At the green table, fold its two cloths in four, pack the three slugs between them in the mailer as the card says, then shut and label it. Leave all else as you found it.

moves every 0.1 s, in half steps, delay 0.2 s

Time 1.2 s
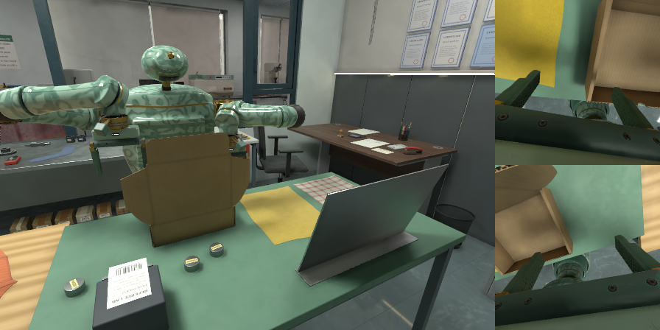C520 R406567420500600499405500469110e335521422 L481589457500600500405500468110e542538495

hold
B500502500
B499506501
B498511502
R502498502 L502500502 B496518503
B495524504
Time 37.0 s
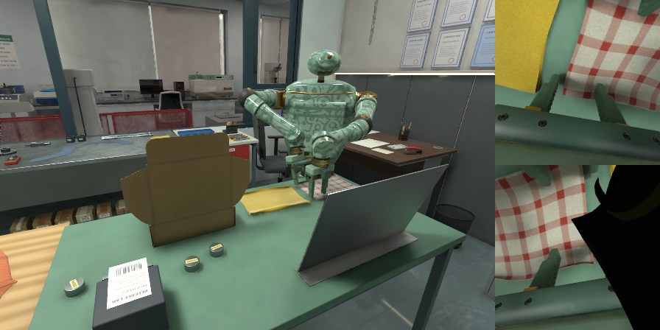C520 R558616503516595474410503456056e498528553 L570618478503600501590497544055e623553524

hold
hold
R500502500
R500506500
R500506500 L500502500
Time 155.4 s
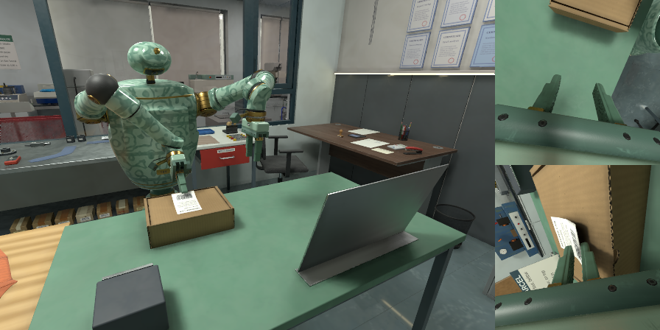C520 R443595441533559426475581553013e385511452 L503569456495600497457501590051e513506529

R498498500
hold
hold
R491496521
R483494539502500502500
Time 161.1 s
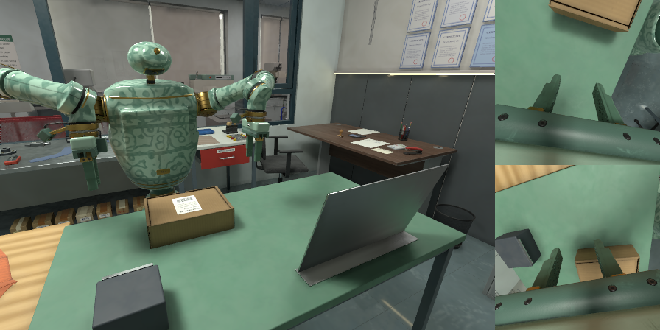C520 R395569400508598484459517590050e326506438 L502569456495600497457501590051e513506529

hold
hold
hold
hold
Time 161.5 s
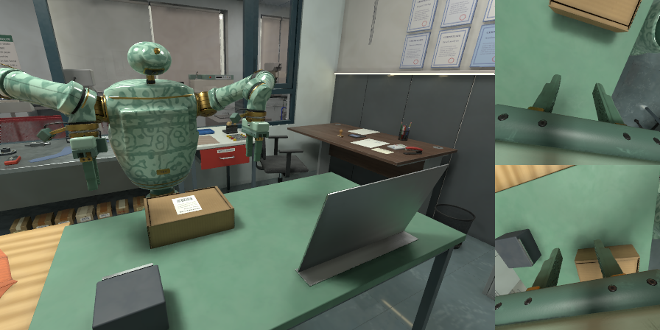C520 R395569400508598484459517590050e326506438 L503569456495600497457501590051e513506529

hold
hold
hold
hold
hold
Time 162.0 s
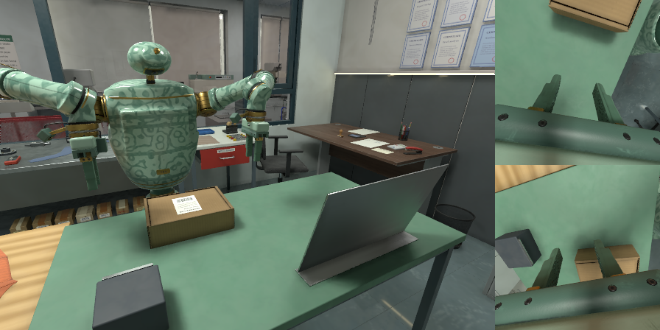C520 R395569400508598484459517590050e326506438 L503569456495600497457501590051e513506529

done
